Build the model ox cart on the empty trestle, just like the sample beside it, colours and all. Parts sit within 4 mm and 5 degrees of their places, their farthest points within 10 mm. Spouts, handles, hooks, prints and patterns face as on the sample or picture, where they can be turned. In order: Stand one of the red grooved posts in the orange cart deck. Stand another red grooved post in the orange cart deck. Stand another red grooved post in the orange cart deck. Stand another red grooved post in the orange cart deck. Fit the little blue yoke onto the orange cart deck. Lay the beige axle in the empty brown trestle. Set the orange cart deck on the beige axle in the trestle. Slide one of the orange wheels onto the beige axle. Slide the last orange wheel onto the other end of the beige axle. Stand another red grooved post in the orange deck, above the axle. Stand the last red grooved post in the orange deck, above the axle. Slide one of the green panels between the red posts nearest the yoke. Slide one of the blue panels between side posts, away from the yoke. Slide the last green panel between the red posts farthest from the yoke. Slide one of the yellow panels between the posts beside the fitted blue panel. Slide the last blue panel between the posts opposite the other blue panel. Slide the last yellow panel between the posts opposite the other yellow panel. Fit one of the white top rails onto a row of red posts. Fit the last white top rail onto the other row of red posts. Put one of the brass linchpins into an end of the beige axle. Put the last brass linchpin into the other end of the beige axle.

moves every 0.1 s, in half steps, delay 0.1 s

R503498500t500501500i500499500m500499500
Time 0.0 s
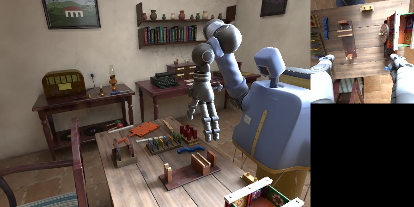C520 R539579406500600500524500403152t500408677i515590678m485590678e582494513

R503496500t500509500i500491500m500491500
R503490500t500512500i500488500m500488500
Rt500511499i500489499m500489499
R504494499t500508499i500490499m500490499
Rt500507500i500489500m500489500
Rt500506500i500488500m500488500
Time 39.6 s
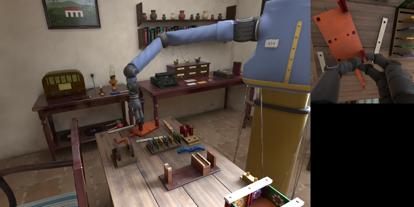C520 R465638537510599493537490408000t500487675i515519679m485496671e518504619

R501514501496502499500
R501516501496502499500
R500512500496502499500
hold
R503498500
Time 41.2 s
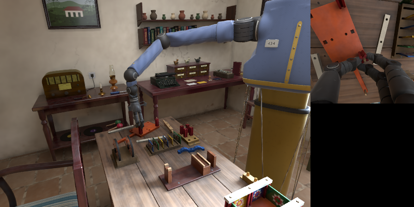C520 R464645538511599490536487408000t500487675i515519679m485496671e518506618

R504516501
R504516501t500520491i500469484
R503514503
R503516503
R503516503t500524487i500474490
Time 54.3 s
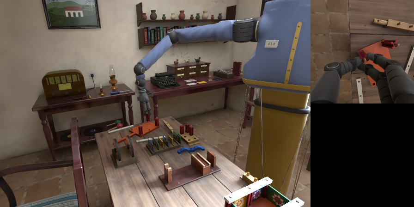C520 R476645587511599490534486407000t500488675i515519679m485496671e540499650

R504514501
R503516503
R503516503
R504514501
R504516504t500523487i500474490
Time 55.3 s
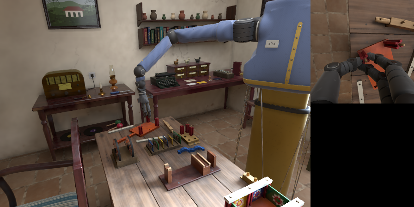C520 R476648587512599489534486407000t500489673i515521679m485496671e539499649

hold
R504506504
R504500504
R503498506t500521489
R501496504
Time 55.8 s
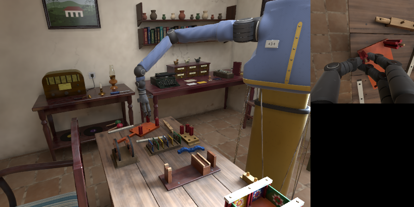C520 R476648588511599488534485407000t500489673i515521679m485496671e539499649

R503494503
Rt500517492i500479492m500495498
Rt500506498i500493498m500498500
Rt500499500i500501500m500501500
Rt500498500i500502500m500502500
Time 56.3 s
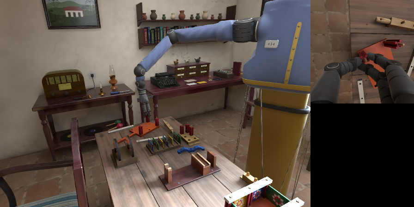C520 R476647588511599489534486407000t500488675i515521680m485497672e540499650

Rt500497499i500503499m500504500
Rt500497499i500503499m500505500
Rt500495501m500517504
Rt500494502i500501499m500519506
Rt500494502i500498499m500518506
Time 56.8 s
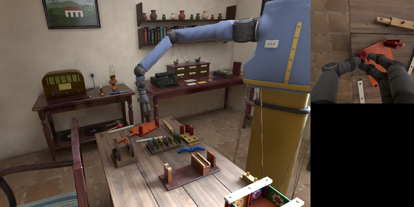C520 R476647588511599489534486407011t500483674i515526679m485507673e540499650

Ri500496499
Ri500496500
Rt500499501
Ri500497500
hold
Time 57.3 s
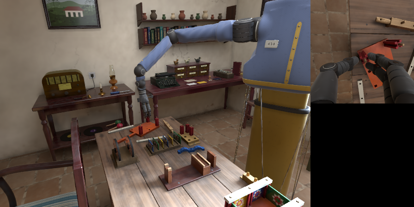C520 R476647588511599489534486407021t500478676i515523678m485520678e540499650

hold
R503486500
R503470500m500501500
R506446497500498500500
R514430491500494500500
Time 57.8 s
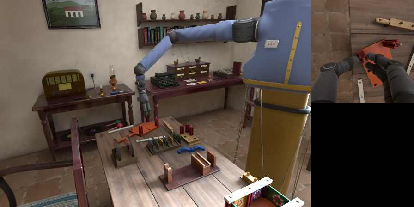C520 R476644588511599489534486407020t500478677i515521678m485521678e542498652

R539434469501484501500
R565452446501472501500i500501500
R580474433504466501500
R584490429503464503500
R587498426501462501500
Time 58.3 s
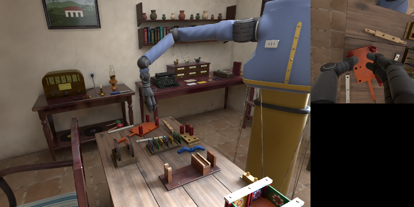C520 R490631576511599493553488416021t500478677i515521678m485521678e544496654

R587496429501462501500
R587496429501462501500
R589498427500460503500
R587498429500462503500
R587498429499462501500
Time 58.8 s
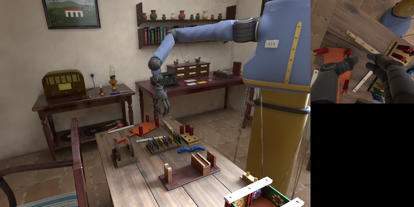C520 R512631557509600498580492440021t500478677i515522678m485521678e538498648

R586496430499464501500
R586496430500464503500
R589498427500462503500
R587498429500462503500e449504432
R585500432499464501500e449498424
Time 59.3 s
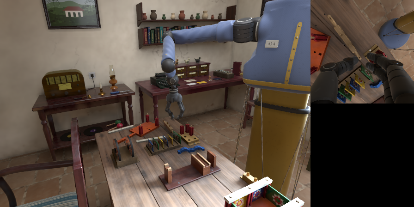C520 R532631540506600501595494468021t500478677i515522678m485521678e530503637

R586502430497462503500
R576510440499468501500
R556516457499478501500
R538520473499484501500
R524516484499490501500
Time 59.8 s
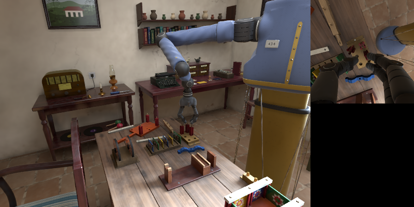C520 R551634525503600501600497496021t500478677i515522678m485521678e517506617

R514512491
R507506496499498499500
R504500499
R504496499500500500500
hold
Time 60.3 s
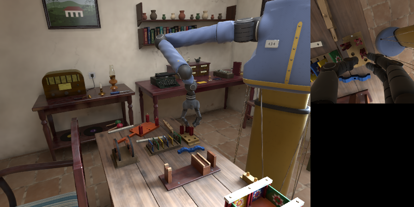C520 R554637522503600501600497501021t500478677i515522678m485521678e515508612

hold
hold
R504500501499498501500
R508504503499498504500
R510510501499498504500
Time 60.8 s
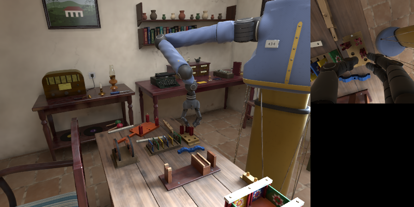C520 R554638522502600500600498502021t500478677i515522678m485521678e515508612

R508516500500498503500
R506520500
R503522500
R503516500
R503510500
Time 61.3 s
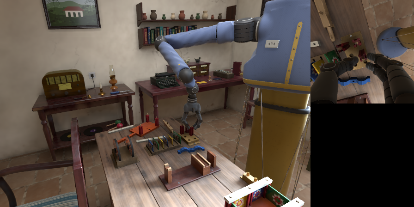C520 R555643522501600501600499503021t500478677i515522678m485521678e515511610

Re501496504
hold
hold
Rt500505500i500495500m500496500
Rm500495500
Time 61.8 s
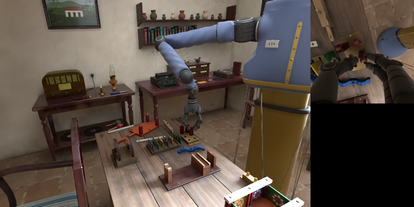C520 R555644522501600500600499503019t500479677i515521678m485521678e515511610

Rt500505500i500494500
Rt500501500i500499500m500495500
Rm500495500
Rm500495500
Rm500495500
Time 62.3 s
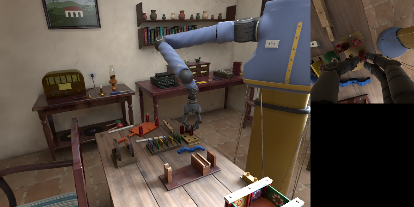C520 R555644522501600500600499503012t500481677i515519679m485514678e515511610

Rm500495500
Rm500495500
Rt500504498i500496498m500499499
Rt500508497i500493498m500498498
Rt500511496i500491497m500496497
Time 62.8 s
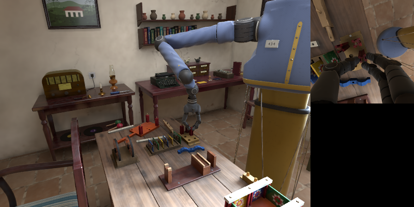C520 R555644522501600500600499503008t500483676i515518678m485508677e515511610

Ri500491497
Rt500508497i500489496
hold
hold
R504488499t500514494i500483494m500494498
R503474500t500523489i500476490m500487494
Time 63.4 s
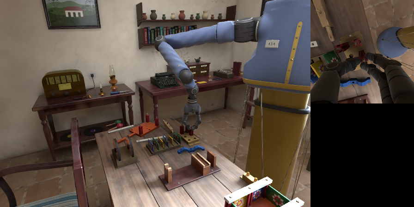C520 R555644522501600500600499503004t500485676i515519679m485504675e515510610

R501450499t500524487i500474488m500487493
R500430500t500524487i500471487m500490495
R489412503500502500500t500522489
R475406506500508500500
R451418513501516499500
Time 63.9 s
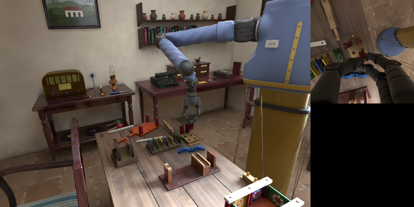C520 R553627523501600500600499501000t500488675i515520679m485496671e518503618

R428438522503524497500
R412466529503528497500
R404486532501532499500
R401496532501532499500
R401498529501532499500e517490528
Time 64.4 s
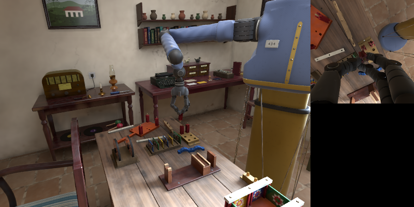C520 R534617529503600500598497480000t500488675i515520679m485496672e524499630

R403498530501532499500
R403496530501532499500
R403496533501532499500
R403496533500532500500
R404496532500532500500
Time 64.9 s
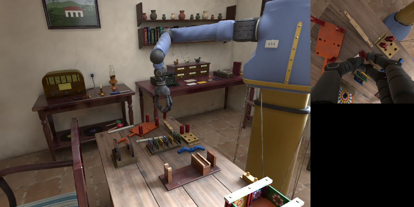C520 R507617537507600500588494452000t500488675i515520679m485496672e528498635

R403496530501532499500
R401498532501532499500
R400498530500532500500
R403498530500532500500e489498483
R404502532500532500500e480494475
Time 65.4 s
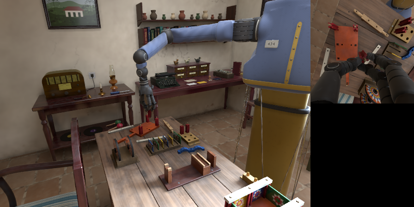C520 R479617546509600497570492429000t500488675i515520679m485496672e527498634

R408518530500532500500
R415536529500530500500
R428554524500524500500t500521490i500470486
R442560519501518501500
R459558513501514501500
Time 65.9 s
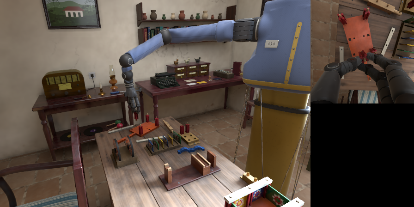C520 R453626554511599494546489412000t500488675i515520679m485496672e521500624

R473550510500510503500
R484538507500508503500
R490526504
R496514501
R499504501499502501500
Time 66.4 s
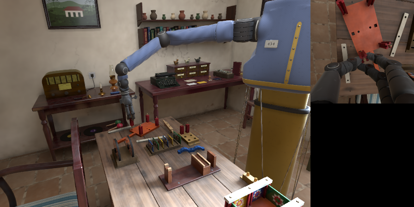C520 R447637556510599493539490409000t500488675i515520679m485496672e518503619

R503500500
hold
hold
hold
hold
R503504500
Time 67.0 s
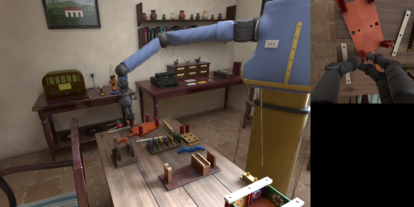C520 R446639556510599493538489408000t500488675i515520679m485496672e518503619

R501512501500502500500i500469485
R500512503499504499500
R500508503
R501504501500502500500
hold
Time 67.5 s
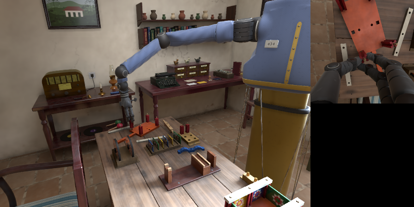C520 R446642557510599492537489408000t500488675i515520679m485496672e518505618

R504498499
R504502499
R503504500
R503502500
R503500500
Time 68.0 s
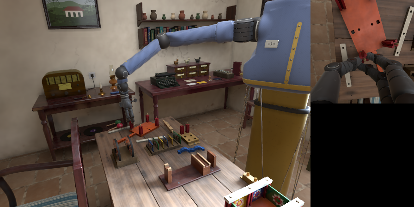C520 R446643557510599492536489407000t500488675i515520679m485496672e517505617

hold
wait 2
R504502501
R504508501
R504512501t500520490
R503514500
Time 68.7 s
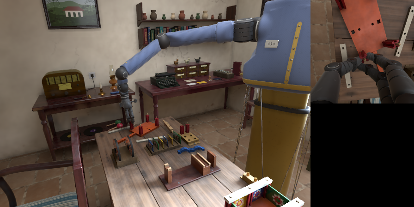C520 R446645557510599492536489407000t500488675i515520679m485496672e517506617

R503514500
R503514503499500501500
R503514503
R503516503
Rt500524487i500474490
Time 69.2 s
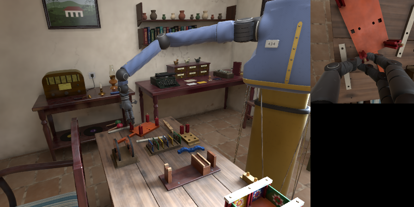C520 R446647557510599491536488408000t500488675i515519678m485496672e517507616

R503514503
hold
hold
R506506503
R507500504
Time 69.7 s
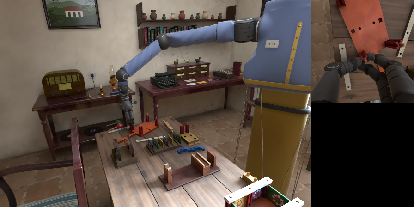C520 R446647557510599491536488408000t500489674i515521679m485496672e517507616

R504496504e497494494
R504494504e497496494
R503494503t500522488i500472489
Rt500517491i500479492m500495497
Rt500506497i500492498m500498499
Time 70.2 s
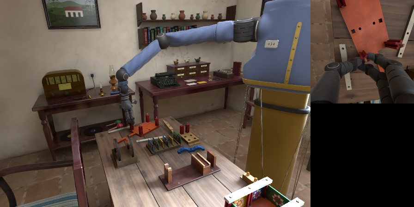C520 R446647558510599491536488408000t500489674i515521679m485496672e517506617

Rt500499500i500501500m500501500
Rt500498500i500502500m500502500
Rt500497500i500503500m500504501
Rt500496500i500503500m500505501
Rt500494501i500504499m500517504
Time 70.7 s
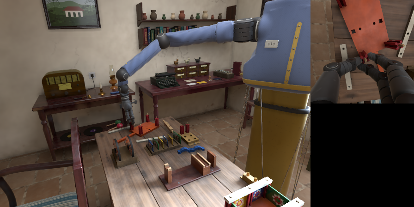C520 R446647558510599491536488408003t500486675i515524680m485498672e517506617

Rt500494501i500502498m500518505
Rt500495501i500498499m500519505
Ri500495499m500510503
Rt500498501i500495500
Rm500502501
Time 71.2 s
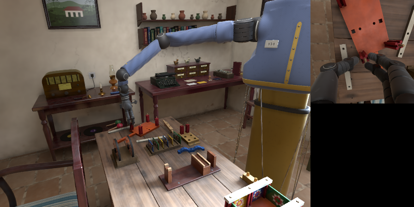C520 R446647558510599491536488408020t500479676i515524678m485519677e517506617

hold
Ri500498500
hold
R503494500
R503484500
R504470499t500496500i500503499m500504500
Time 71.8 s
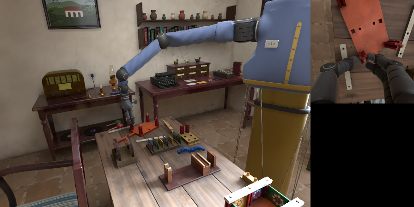C520 R446646558510599491536488408021t500478677i515521678m485521678e517505617

R510448496500502500500t500494500i500506499m500506500
R521432487
R548440469501502501500
R576460449501504501500i500501501
R590480437501506501500m500501500
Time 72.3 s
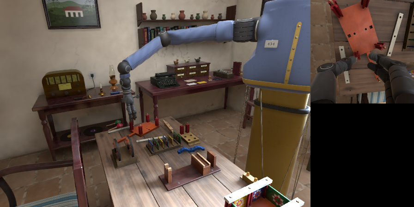C520 R453634553509599492535489407032t500472677i515527677m485526678e520502623

R592494436501506501500e499498501
R593500434503506500500
R593500434501506501500
R594502436501506501500
R594500436501506501500
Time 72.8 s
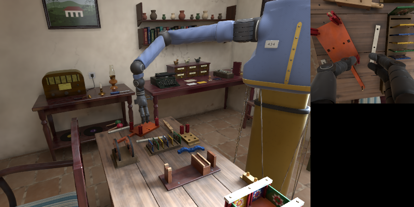C520 R476633536506600493529492405033t500472677i515527678m485527678e522501626

R594500436501504501500
R594500436501504501500e483502469
R594500436501506501500
R593500434501506501500
R594502436503506500500
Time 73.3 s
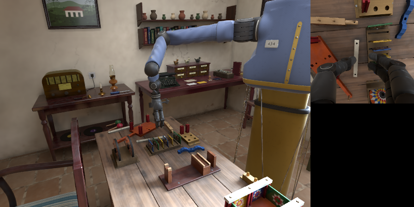C520 R503634517503600496524495403033t500472677i515527678m485527678e517503617

R593500434501506501500
R594502436503506503500e473514434
R594504436e473516428
R592512436501504501500e474520421
R590526440503506500500e476528414
